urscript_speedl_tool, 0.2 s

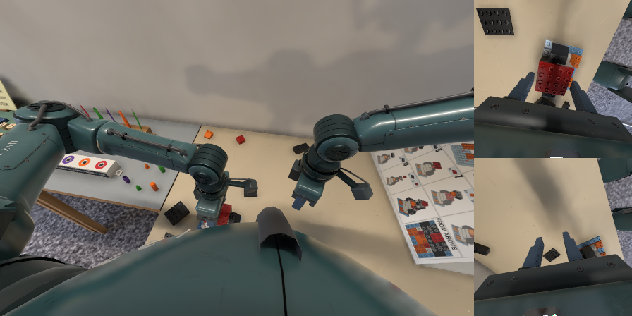R 161 410 213, 0 100 0, -49 0 -87, 39. L -54 469 202, 0 100 -1, -22 -1 -97, 71. Base. Head 10 50. Camera 561, 0 77 64, 100 0 0

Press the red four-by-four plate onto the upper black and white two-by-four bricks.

speedl(in_tool([0.000, 0.000, 0.000, 0.00, 0.00, 0.00]), a=5) # right
rq_move(166) # right
speedl(in_tool([0.001, 0.000, -0.047, 0.00, 0.00, 0.00]), a=5) # left
rq_move(91) # left
set_base([0.000, 0.000, 0.00])
set_head([0.00, 0.00])
